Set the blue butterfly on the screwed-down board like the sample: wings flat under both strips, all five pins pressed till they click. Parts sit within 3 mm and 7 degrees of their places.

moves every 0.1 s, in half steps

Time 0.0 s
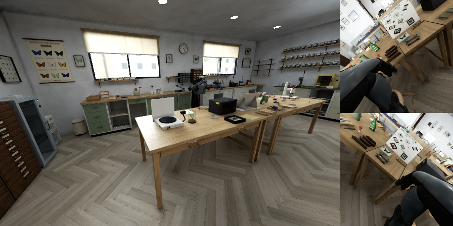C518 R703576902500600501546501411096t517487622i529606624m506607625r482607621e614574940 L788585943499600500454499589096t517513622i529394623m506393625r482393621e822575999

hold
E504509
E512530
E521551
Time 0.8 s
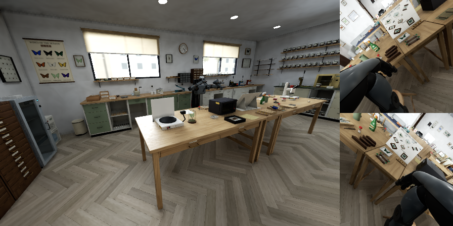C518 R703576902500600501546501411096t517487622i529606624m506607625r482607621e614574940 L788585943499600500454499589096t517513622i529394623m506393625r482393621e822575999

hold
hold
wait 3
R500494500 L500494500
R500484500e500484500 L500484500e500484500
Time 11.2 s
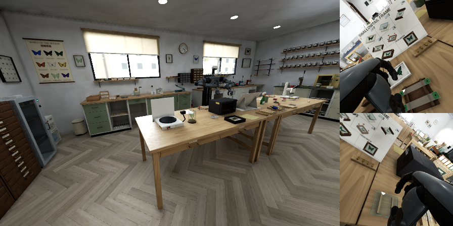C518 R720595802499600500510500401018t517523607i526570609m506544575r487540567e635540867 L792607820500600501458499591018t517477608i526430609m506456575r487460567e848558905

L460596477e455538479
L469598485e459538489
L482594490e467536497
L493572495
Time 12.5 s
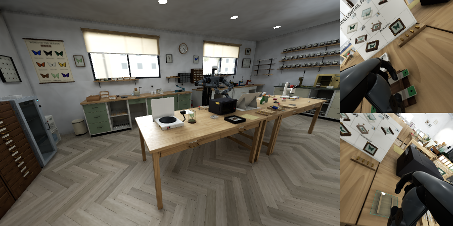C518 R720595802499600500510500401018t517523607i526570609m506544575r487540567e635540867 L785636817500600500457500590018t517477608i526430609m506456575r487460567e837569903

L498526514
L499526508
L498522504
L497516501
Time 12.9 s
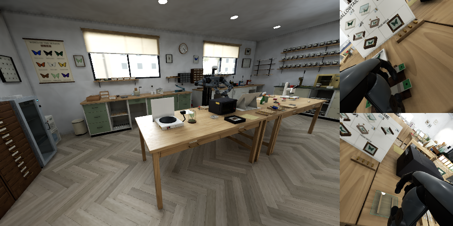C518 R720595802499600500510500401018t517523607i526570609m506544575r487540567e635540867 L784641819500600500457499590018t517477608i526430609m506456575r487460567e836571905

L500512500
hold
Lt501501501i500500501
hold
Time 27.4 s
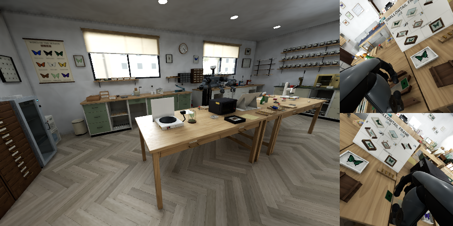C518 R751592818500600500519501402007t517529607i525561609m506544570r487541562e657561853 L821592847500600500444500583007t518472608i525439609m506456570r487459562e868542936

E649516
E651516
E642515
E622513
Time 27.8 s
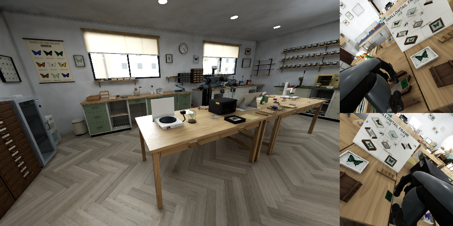C518 R751592818500600500519501402007t517529607i525561609m506544570r487541562e657561853 L821592847500600500444500583007t518472608i525439609m506456570r487459562e868542936

E593510
E557506
hold
hold
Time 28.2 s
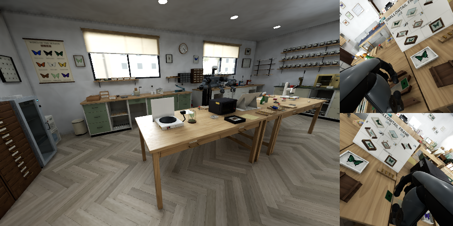C518 R751592818500600500519501402007t517529607i525561609m506544570r487541562e657561853 L821592847500600500444500583007t518472608i525439609m506456570r487459562e868542936

hold
hold
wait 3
Le494528504
Le485566511
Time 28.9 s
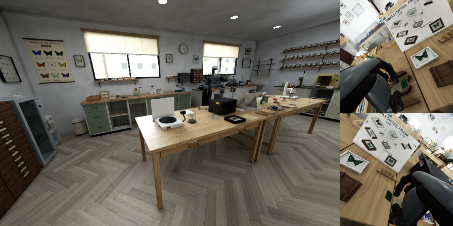C518 R751592818500600500519501402007t517529607i525561609m506544570r487541562e657561853 L821592847500600500444500583007t518472608i525439609m506456570r487459562e867544936

Le476584511
Le468588510
Lt499498499i500502500e461590510
Le453588508
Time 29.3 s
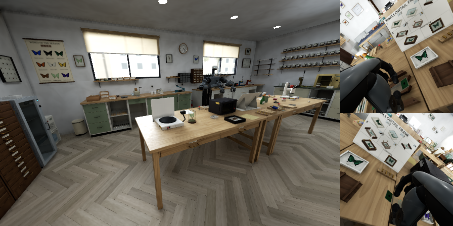C518 R751592818500600500519501402007t517529607i525561609m506544570r487541562e657561853 L821592847500600500444499583007t517471608i525439609m506456570r487459562e861562939

Le444586505
Le436584503
Le430580501
Le425572499
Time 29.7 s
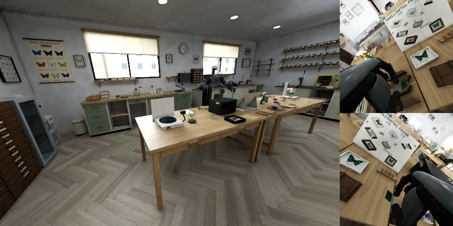C518 R751592818500600500519501402007t517529607i525561609m506544570r487541562e657561853 L821592847500600500444499583007t516471608i525439610m506456570r487459562e848580940

Le418566498
Le413560496
Le410552493
Le406544491
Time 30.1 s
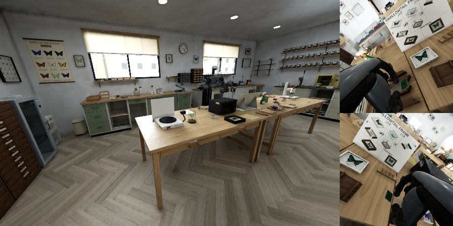C518 R751592818500600500519501402007t517529607i525561609m506544570r487541562e657561853 L821592847500600500444499583007t516471608i525439610m506456570r487459562e829593939

Le407534489
Le436520493
hold
hold
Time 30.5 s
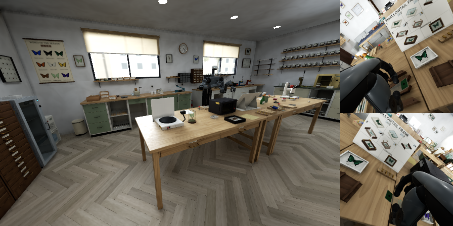C518 R751592818500600500519501402007t517529607i525561609m506544570r487541562e657561853 L821592847500600501444500583007t516471608i525439610m506456570r487459562e816598938

hold
hold
hold
Re510536517
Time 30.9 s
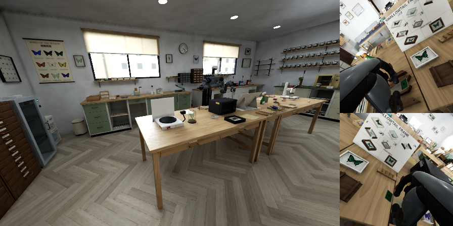C518 R751592818500600500519501402007t517529607i525561609m506544570r487541562e657561853 L821592847500600500444500583007t516471608i525439610m506456570r487459562e816598938

Re523570533
R499502502e532582542
Re537578546
Re544572549
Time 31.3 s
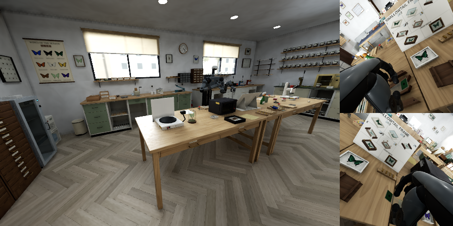C518 R751592818500600501520501402007t517529607i525561609m506544570r487541562e664576862 L821592847500600500444500583007t516471608i525439610m506456570r487459562e816598938

Re550568551
R499502502e554564553
Re558556553
Re562550554
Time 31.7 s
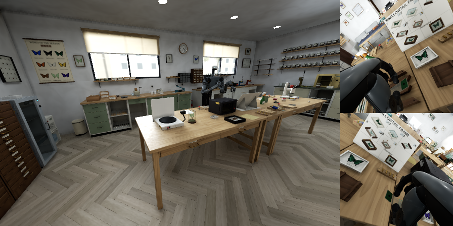C518 R751592818500600500520500402007t517529607i525561609m506544570r487541562e675590873 L821592847500600500444500583007t516471608i525439610m506456570r487459562e816598938

R500500500e566542556
Re569536557
R499502502e555524545 Lt502498499i500502498
Re527510522
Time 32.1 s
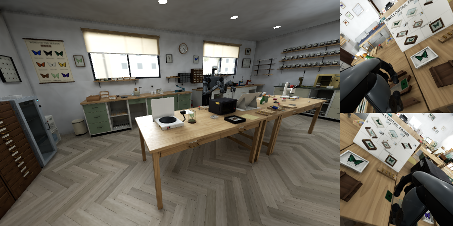C518 R751592818500600500520500402007t517529607i525561609m506544570r487541562e689598884 L821592847500600500444500583007t517471608i525439609m506456570r487459562e816598938

hold
R498498499500500500500
hold
hold
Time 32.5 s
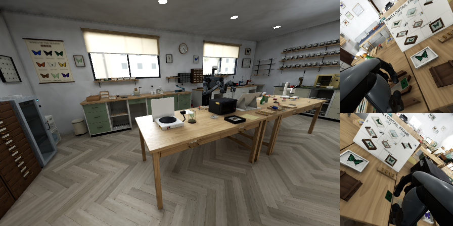C518 R751592818500600500520500402007t517529607i525561609m506544570r487541562e690598885 L821592847500600500444500583007t518471608i525439609m506456570r487459562e816598938

B499500497
B496500492
R500500500 B491500485
B487500477
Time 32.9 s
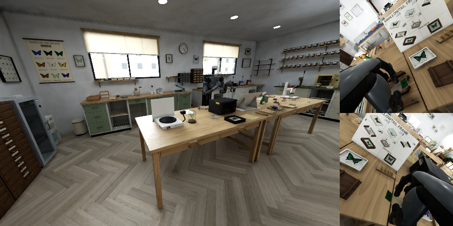C518 R748592819500600500518500402007t517529607i525561609m506544570r487541562e688598887 L818592847500600501446500584007t518471608i525439609m506456570r487459562e815598938

R497498503 B484500470
B480501464
B476501458
R497500501 L497498501 B473501453
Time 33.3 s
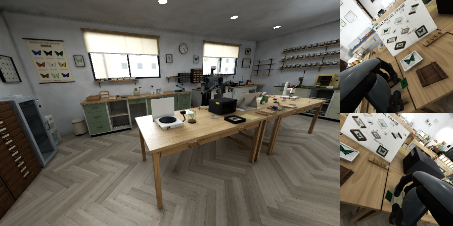C518 R732592826500600500507500400007t517529607i525561609m506544570r487541562e679598901 L805592847500600501455500589007t518471608i525439609m506456570r487459562e811598938

B470501448
B466502441
B463502435
B461503431
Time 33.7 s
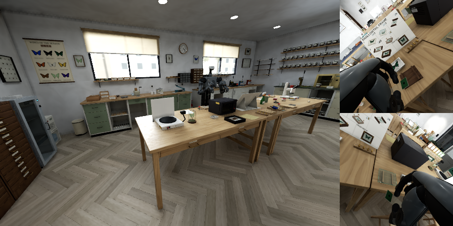C518 R707592843500600500490500400007t517529607i525561609m506544570r487541562e667598925 L782592851500600500471500596007t518471608i525439609m506456570r487459562e804598939

L498500500 B459503429
L500500500 B457503425
R500498502 B455503423
R500498502 B454504419
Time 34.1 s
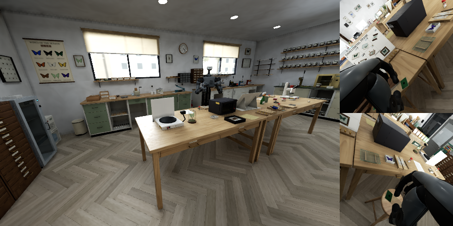C518 R679592870500600500468500405007t517529607i525561609m506544570r487541562e659598959 L754592861500600500492500600007t518471608i525439609m506456570r487459562e795598942

B452504416
B451504416
B451504417
B451504415
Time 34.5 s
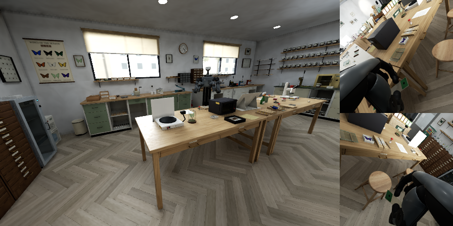C518 R656592908500600500446500416007t517529607i525561609m506544570r487541562e659598999 L726592880501600500518500598007t518471608i525439609m506456570r487459562e787598948

L500500500 B451505415
L500500500 B452505416
Lt499498499 B453504419
B454504423
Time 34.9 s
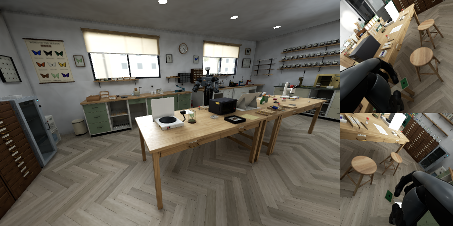C518 R643592950500600500426500433007t517529607i525561609m506544570r487541562e669598999 L703592906501600500542500591007t518471608i525439609m506456570r487459562e779598955

B455504424
B457504426
B459504431
B462503435
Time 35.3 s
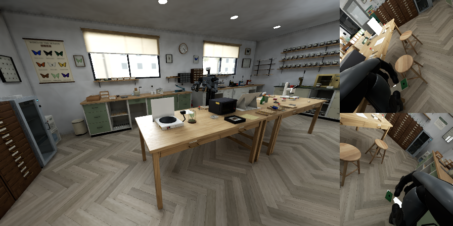C518 R641592990500600500413500451007t517529607i525561609m506544570r487541562e686598999 L690592932501600500562500579007t517471608i525439609m506456570r487459562e775598964

B464503440
B467503444
L501500498 B470503449
R501500498 L501500498 B474502457
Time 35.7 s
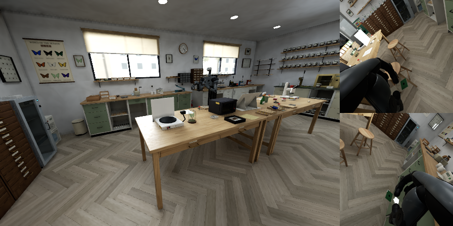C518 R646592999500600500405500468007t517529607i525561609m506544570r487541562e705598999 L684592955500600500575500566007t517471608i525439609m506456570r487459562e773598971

B477502465
B481502471
R499500497 B485501476
B488501483
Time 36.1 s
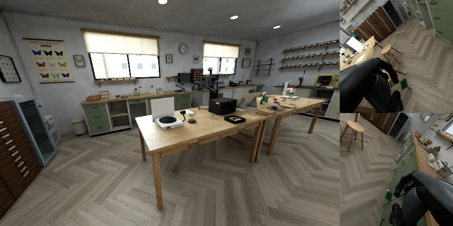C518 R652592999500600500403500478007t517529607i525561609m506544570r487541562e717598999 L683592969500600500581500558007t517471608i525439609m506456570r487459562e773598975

R497502497 L499500497 B492501487
B496501493
hold
L499502497
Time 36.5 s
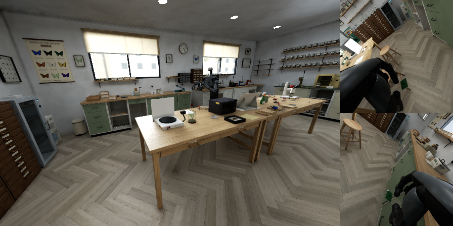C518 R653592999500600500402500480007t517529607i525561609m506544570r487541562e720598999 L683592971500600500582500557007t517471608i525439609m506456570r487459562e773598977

hold
hold
hold
hold
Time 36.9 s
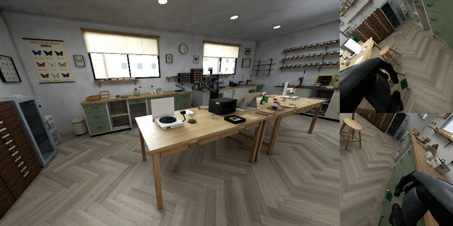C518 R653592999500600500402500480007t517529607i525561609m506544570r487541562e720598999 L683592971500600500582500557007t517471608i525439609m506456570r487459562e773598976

hold
hold
hold
B500500500
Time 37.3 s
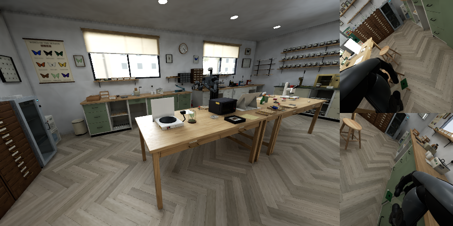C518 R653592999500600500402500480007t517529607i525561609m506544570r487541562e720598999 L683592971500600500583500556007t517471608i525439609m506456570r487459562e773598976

B503500500
B507500500
B511500500
B515500498
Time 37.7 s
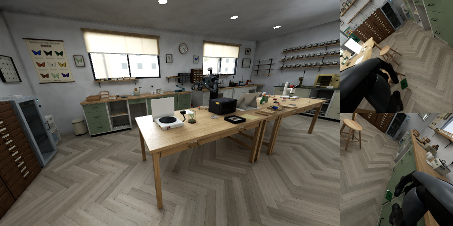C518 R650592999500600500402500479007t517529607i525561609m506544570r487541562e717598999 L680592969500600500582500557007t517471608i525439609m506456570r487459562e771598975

B520500496
B525500495
B529500494
B533499493
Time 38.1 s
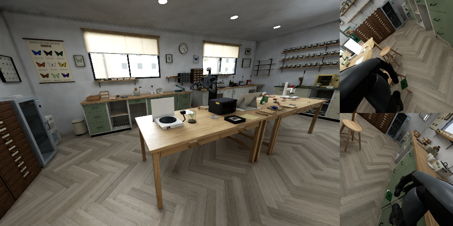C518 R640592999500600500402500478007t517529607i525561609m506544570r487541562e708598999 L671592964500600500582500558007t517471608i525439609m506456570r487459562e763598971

B537499492
B541499493
B545499495
B549499495
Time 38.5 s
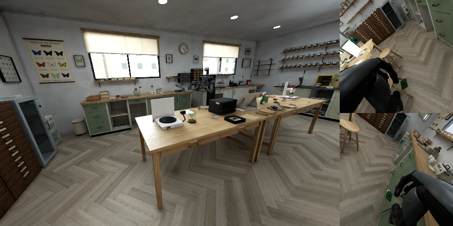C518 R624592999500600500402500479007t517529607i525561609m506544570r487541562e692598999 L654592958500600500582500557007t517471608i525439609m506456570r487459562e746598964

B552498496
B555498496
B558498498
B561499501
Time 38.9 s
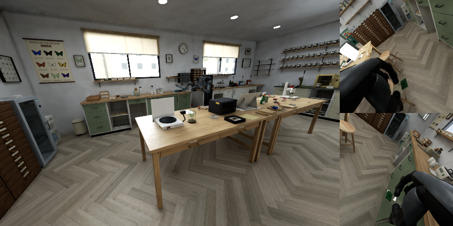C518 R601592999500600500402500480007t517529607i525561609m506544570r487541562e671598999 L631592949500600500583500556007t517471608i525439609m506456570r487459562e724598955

B564499502
B566499502
B569499501
B571499502
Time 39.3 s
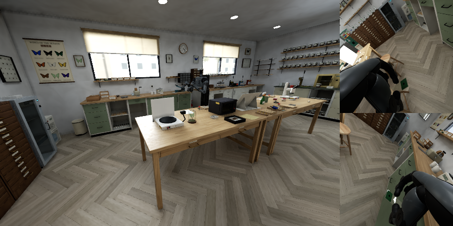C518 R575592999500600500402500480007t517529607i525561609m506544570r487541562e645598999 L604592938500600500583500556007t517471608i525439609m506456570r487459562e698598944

B572499502
B573499502
B574499503
B575499503
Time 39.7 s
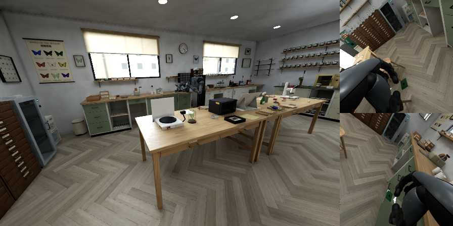C518 R545592995500600500402500480007t517529607i525561609m506544570r487541562e616598999 L575592925500600500583500556007t517471608i525439609m506456570r487459562e669598932

B576500503
Lt502498499i500502500 B577500503
B577500502
B577500500
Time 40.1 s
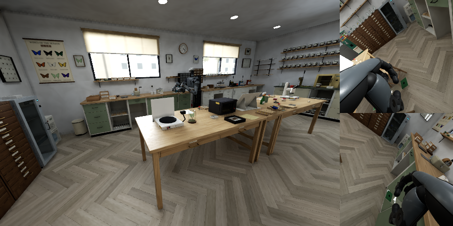C518 R515592981500600500402500479007t517529607i525561609m506544570r487541562e585598999 L545592912500600500582500557007t518471607i525439610m506456570r487459562e639598919

B576500501
B575500501
B574500500
B573500500
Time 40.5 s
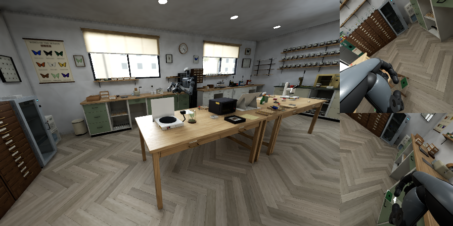C518 R486592968500600500402500479007t517529607i525561609m506544570r487541562e556598999 L515592899500600500582500557007t518471607i525439610m506456570r487459562e610598906

B572500500
B570500501
B568500501
B565500500
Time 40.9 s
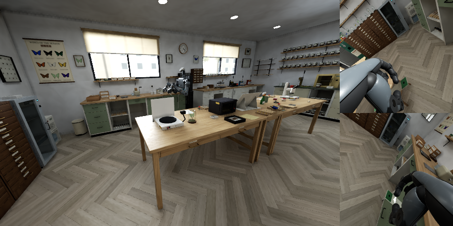C518 R458592956500600500402500479007t517529607i525561609m506544570r487541562e528598999 L488592887501600500582500557007t518471607i525439610m506456570r487459562e582598894

B563500500
B560500500
B557500500
B554500500
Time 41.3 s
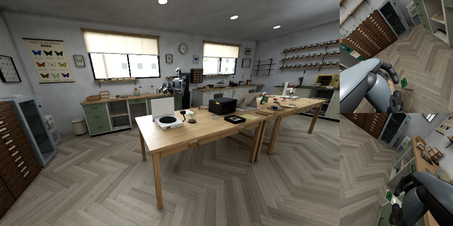C518 R435592946500600500402500479007t517529607i525561609m506544570r487541562e504598999 L465592877501600500582500557007t518471607i525439610m506456570r487459562e558598884

B551500500
B548500501
B544500501
B540500500
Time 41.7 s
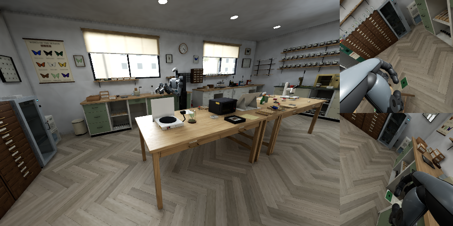C518 R416592938500600500402500479007t517529607i525561609m506544570r487541562e485598999 L446592869501600500582500557007t518471607i525439610m506456570r487459562e539598875

Lt499498499i500503498 B536500500
B532500500
B528500500
B523500500
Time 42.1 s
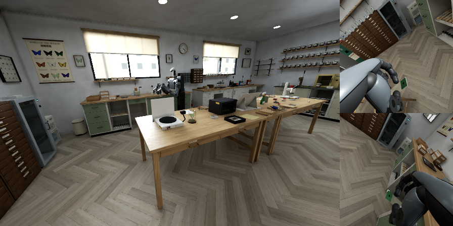C518 R404592932500600500402500479007t517529607i525561609m506544570r487541562e472598996 L434592863501600500582500557007t517471607i525439609m506456570r487459562e526598870

B519500500
B515500500
B510500500
B505500499
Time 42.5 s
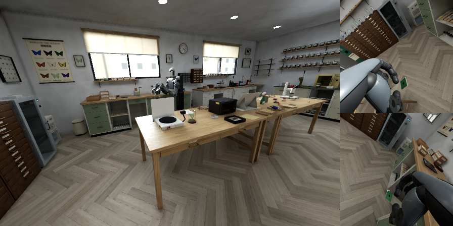C518 R399592930500600500402500479007t517529607i525561609m506544570r487541562e466598993 L429592861501600500582500557007t517471607i525439609m506456570r487459562e520598867

B502500499
B504500499
B508500499
B513500499
